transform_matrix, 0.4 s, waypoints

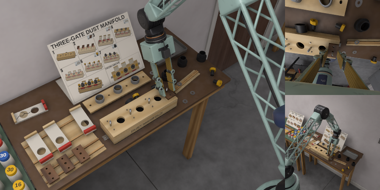R 701 -70 97, -39 0 -92, 0 -100 0, 43. Camera 69 573 1117, 50 -40 -77, -61 -79 1
matrix: 0.919 0.000 -0.393 0.701 0.001 -1.000 0.004 -0.070 -0.393 -0.004 -0.919 0.097; gripper: 0.043

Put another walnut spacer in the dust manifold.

matrix: 0.919 -0.001 -0.393 0.701 0.000 -1.000 0.003 -0.070 -0.393 -0.003 -0.919 0.096; gripper: 0.054
